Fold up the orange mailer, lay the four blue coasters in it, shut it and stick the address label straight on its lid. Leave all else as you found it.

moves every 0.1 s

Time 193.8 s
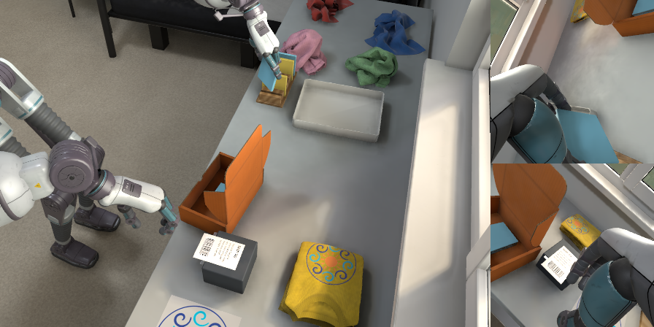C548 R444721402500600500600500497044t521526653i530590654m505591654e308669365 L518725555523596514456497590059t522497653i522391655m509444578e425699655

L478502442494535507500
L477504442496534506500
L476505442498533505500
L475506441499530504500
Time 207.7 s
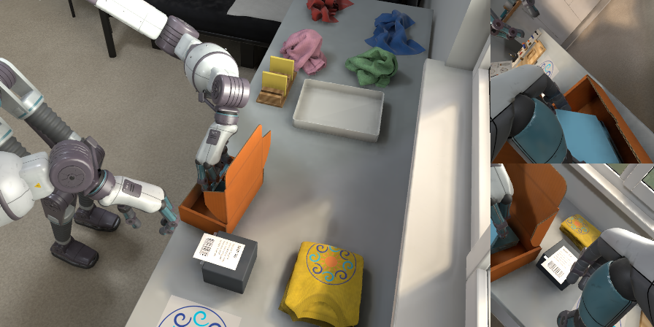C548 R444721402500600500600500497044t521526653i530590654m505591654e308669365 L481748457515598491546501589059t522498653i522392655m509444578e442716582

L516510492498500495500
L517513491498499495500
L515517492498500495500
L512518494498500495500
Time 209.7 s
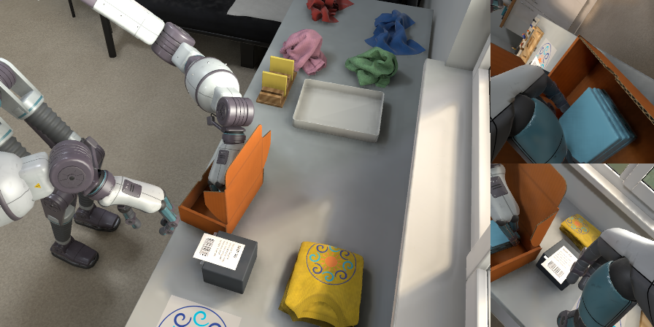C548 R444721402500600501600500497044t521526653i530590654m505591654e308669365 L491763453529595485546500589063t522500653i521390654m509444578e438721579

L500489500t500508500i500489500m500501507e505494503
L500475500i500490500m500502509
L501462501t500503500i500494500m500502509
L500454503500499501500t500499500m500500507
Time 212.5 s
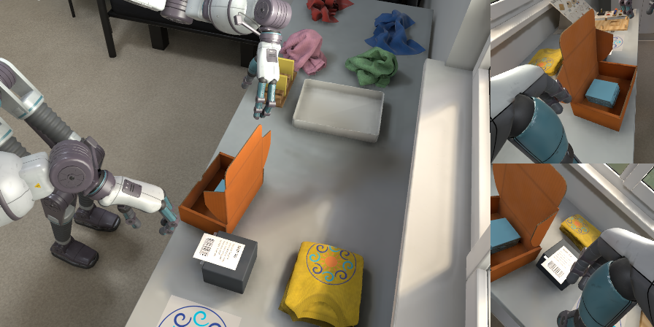C548 R444721402500600501600500497044t521526653i530590654m505591654e308669365 L505723515468594489470500595119t522514652i530371653m505376655e441707620

Lm500489499
hold
R504496510500501500500t500497500i500503500m500503500 L503502499499495505500t500495501i500505501m500504499
R510488528500504500500t500496500i500504500 L507506496499485514500m500505500
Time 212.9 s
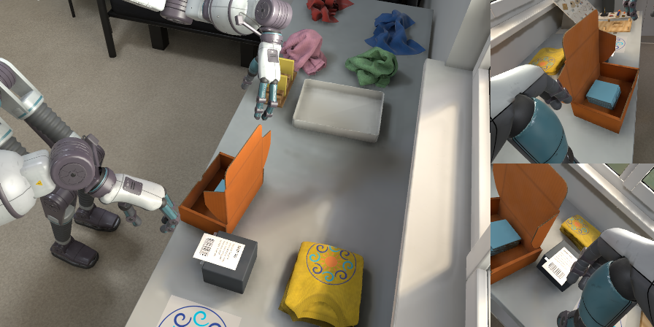C548 R445720405500600501600500495047t521524653i530591654m505592654e309670365 L506723514463592487465499593118t522511652i530373654m506373654e441707619

R516481542500505500500 L510510495498477521500t500494501i500504501m500501500
R518479547499505501500e542517506 L511512495497475523500t500498500m500502500
R517479547499505501500 L511512495497475523500
R517478546500505500500 L510512495498475522500m500502500
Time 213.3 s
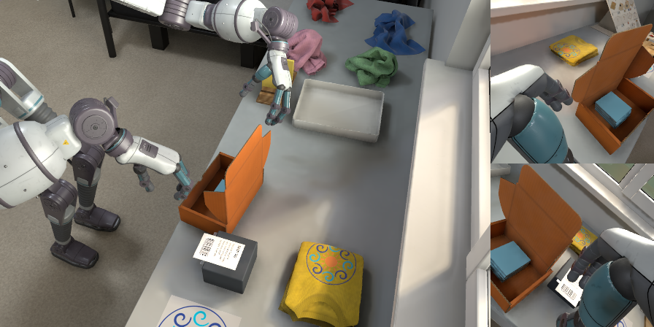C548 R452711424500600500599500488051t521522653i530594654m505594654e326677368 L510727511443575467436485575112t522508653i530376655m506375654e439711617

R516479545500505500500 L509511495498475522500
R516479546500506500500 L508512495497475522500
R517480546500506500500e554509518 L507512495497475522500
R518480546500505500500e555505520 L507513495498474523500e488511505
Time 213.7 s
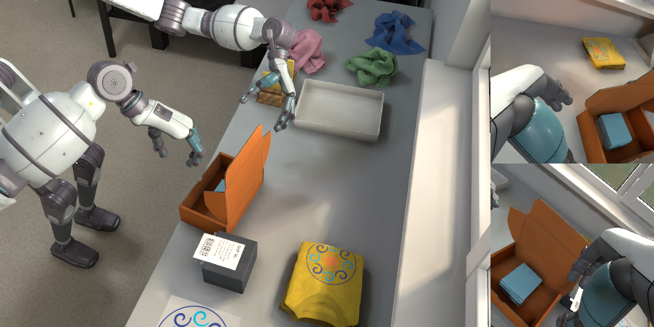C548 R459703443500600501598500479051t521522653i530594654m505594654e347683374 L513731508438553442422463550112t522508653i530376655m506376654e435717617

R522480543499504500500e556503524 L507511494498475523500
R528482539499504500500e556502527 L506511494498475522500
R536486530500503500500e552500527 L505512493498475522500
R544490520500502500500e545497525 L504512492497474522500
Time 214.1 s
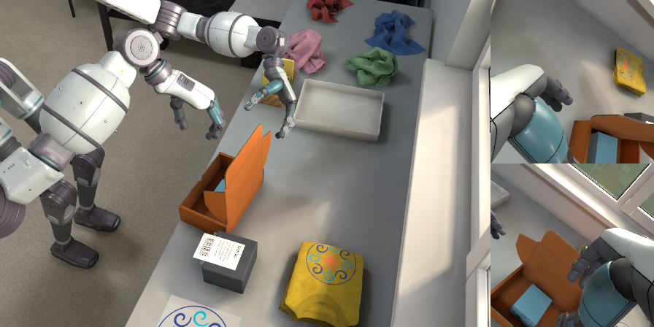C548 R472695458500600500597500474051t521522653i530594654m505594654e370683384 L516735504449532420425437523112t522508653i530376655m506376654e430722618

R550493511 L504512489497474523500
R552495505 L503511487497475523500
R552496503 L500511480498478520500
R552496503e530492522 L497511470499483516500
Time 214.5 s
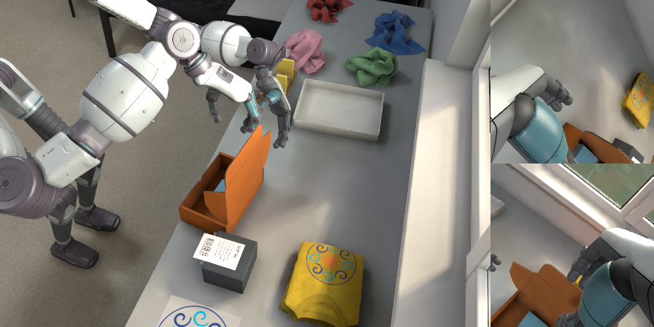C548 R494693460499600500596501474051t521522653i530594654m505594654e386681395 L518739497472516405444417503112t522508653i530376655m506376654e425728616

R552497502e529490522 L493509463499489510500
R552498501e528490524 L492507462
R550504498e524494523 L492505464
R545512494e518498519 L493504466500500500500
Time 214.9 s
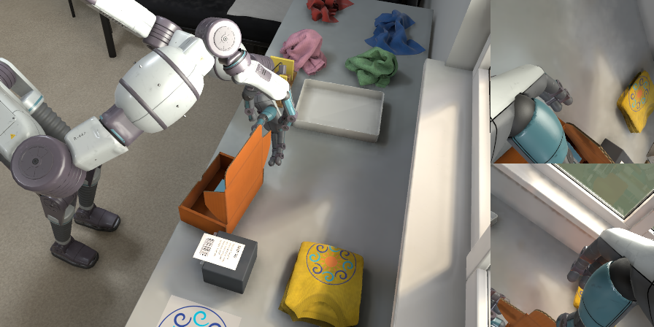C548 R515693461499600500596501474051t521522653i530594654m505594654e399677405 L515742481477514404449414500112t522508653i530376655m506376654e425731607

R532521492e509504512 L493505471501499502500
R516522494 L495504475501499505500
R503521497 L496503481502499508500
R498522499 L497504487503498511500
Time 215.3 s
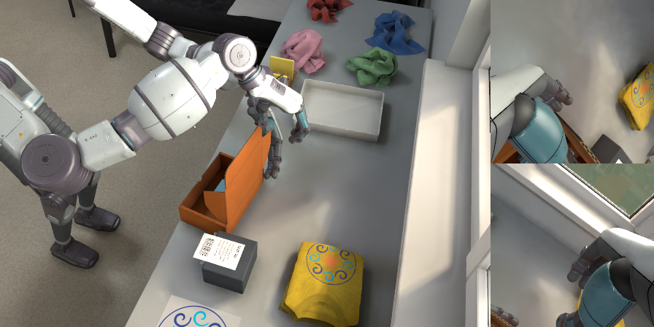C548 R521702459500600500596500474052t521522653i530594654m505594654e401679409 L513744471477514404457410497112t522508653i530376655m506376654e426731598

R498517500 L499502493503498510500
R499509500 L500503497502499506500
hold
hold
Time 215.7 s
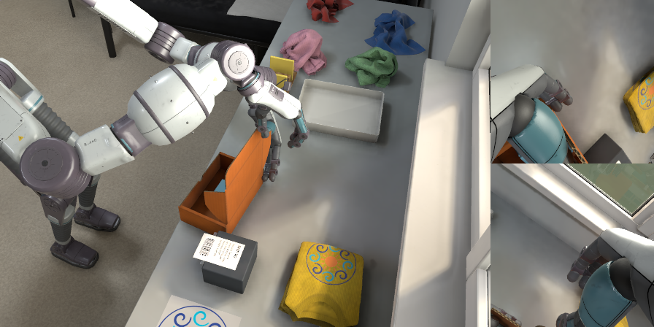C548 R521706459500600500596500474052t521522653i530594654m505594654e399682408 L513745470478514404464407495112t522508653i530376655m506376654e428730595

hold
hold
Lm500500501
R501500499
R501500499
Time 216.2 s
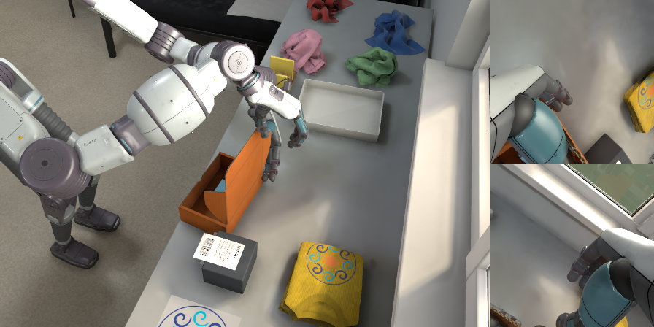C548 R521706459500600500596500474052t521522653i530594654m505594654e399682408 L513745470478514404464407495112t522508653i530376655m506375655e428730595

Lm500501500
hold
hold
R493500503500500499500
R485499507499500498500
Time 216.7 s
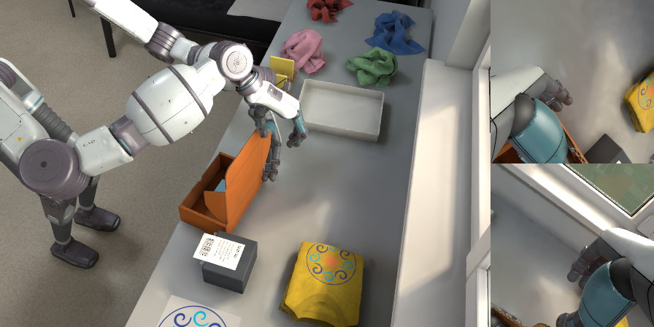C548 R519706460501600500596499474051t521522653i530594654m505594654e399682408 L513745470478514404464407495112t522508653i530376655m506376655e428730595

R481499509498500497500
R482499509498500497500 Lt500500501
R484503509499500498500t501499500e492504493
R485507508499500499500 Lt504500501
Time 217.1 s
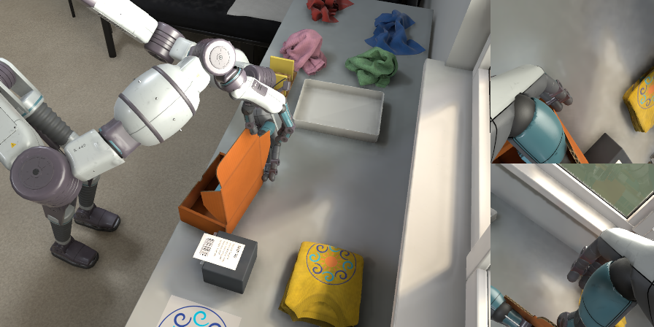C548 R512706463505600498596494474049t521524653i530594654m505594654e395685405 L512745470478514404463407495114t517510653i530376655m506376655e428731596

R486510508499500499500t501497500 Lt505498501m499500499
R487512508t501496501 Lt506498501i500501500
R490514505t502493501 Lt506494502i500503501m499501500
R494515503501500501500t502492501 Lt506492503i500505501m499502501
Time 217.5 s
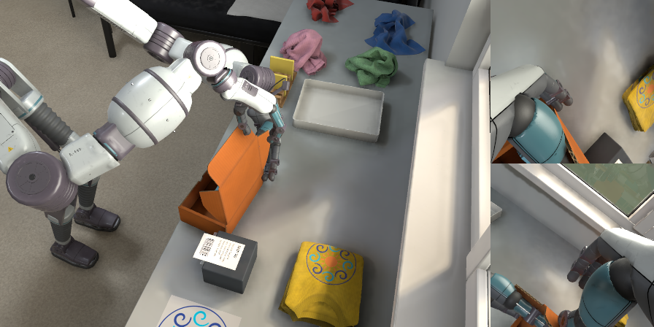C548 R508709466506600497596493474046t521527652i530594654m505594654e392687404 L512745470478513403462407496113t515510652i530377655m507376654e427731596

R497517502t502491501 Lt506493502i500503500
R498520501500500502500t502489501 L502500499t506494502i500501500m499502500
R500523500500500502500 Lt506493502i499500500m499503500
R503524499501500502500t502490501
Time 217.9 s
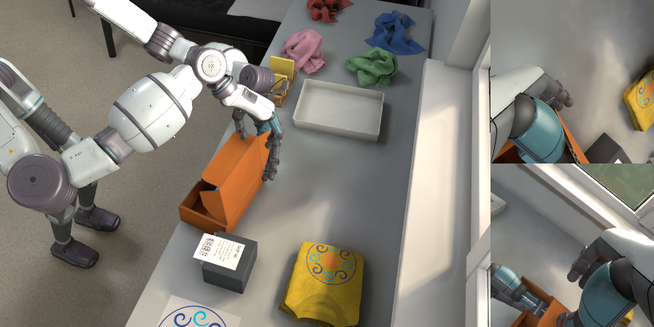C548 R507715466503600498596496474051t522523653i530594654m505594654e391690404 L512744470478513403462408496109t516507653i530380655m507375655e427731596

R505524497t502491501e498506501 Li500501500
R506521496501500501500t501493501
R504514497t501498501 Lt503499501i500499500
R502507499t500501501 Li500498500m499501500
